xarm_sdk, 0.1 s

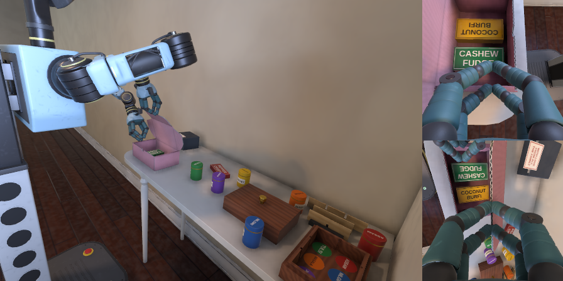R 421 -48 1012, 37 -4 -93, 92 -9 37, 0, tips 19 -5 131, 19 4 131, -19 3 130, -19 -6 131. L 416 51 857, -6 -61 -79, -100 10 0, 0, tips 19 6 131, 19 -7 131, -19 -7 130, -19 6 130. Base. Camera -155 -844 1217, 75 58 -32, 63 -77 10
right.set_servo_cartesian([421.3, -48.5, 1012.0, 158.3, 0.2, 84.1])
right.set_gripper_position(0)
right.move_thumb(18.6, -5.1, 131.1)
right.move_index(18.6, 4.3, 130.8)
right.move_middle(-18.6, 3.1, 130.3)
right.move_ring(-18.6, -6.3, 130.6)
left.set_servo_cartesian([416.5, 50.7, 857.4, -179.9, -38.0, -95.7])
left.set_gripper_position(0)
left.move_thumb(18.6, 5.8, 130.9)
left.move_index(18.6, -7.1, 130.8)
left.move_middle(-18.6, -7.3, 130.3)
left.move_ring(-18.6, 6.1, 130.0)
base.move(0.0, 0.0, 0.0)

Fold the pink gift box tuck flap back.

right.set_servo_cartesian([403.5, -47.1, 975.9, 141.8, 0.6, 84.0])
right.move_thumb(18.6, 1.2, 128.7)
right.move_index(18.6, -4.0, 127.2)
right.move_middle(-18.6, -4.2, 127.3)
right.move_ring(-18.6, 1.5, 127.2)
left.set_servo_cartesian([417.2, 51.2, 854.9, -180.4, -37.9, -95.5])
left.set_gripper_position(2)
left.move_thumb(18.6, 4.8, 129.9)
left.move_index(18.6, -2.4, 129.1)
left.move_middle(-18.6, -3.4, 128.8)
left.move_ring(-18.6, 3.4, 128.9)
base.move(0.1, 0.0, 0.0)
